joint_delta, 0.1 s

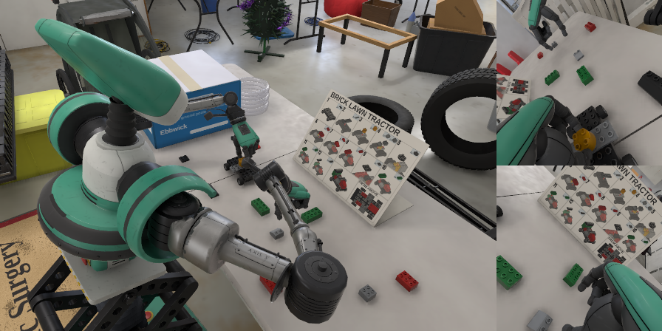R joints 88 72 -84 138 46 -74 70, 466 -185 843, 0 -1 -100, 100 3 0, 35, tips 15 13 124, 15 81 125, 6 44 74, -10 40 66, -21 39 60. L joints 68 39 -52 83 95 -82 -64, 554 128 801, 0 -1 -100, 13 99 -1, 14, tips 15 -27 124, 15 -67 125, 6 -45 62, -11 -43 56, -22 -42 51. Torso joints 173. Base. Camera -144 -707 1629, 52 60 -62, 76 -65 1

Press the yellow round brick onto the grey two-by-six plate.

R500499500499500500500501t500500500i500500500m500500500r500500500l500500500 L499499499497499501498486t503472490i505529489m500501501r501501500l500500500 B500500500
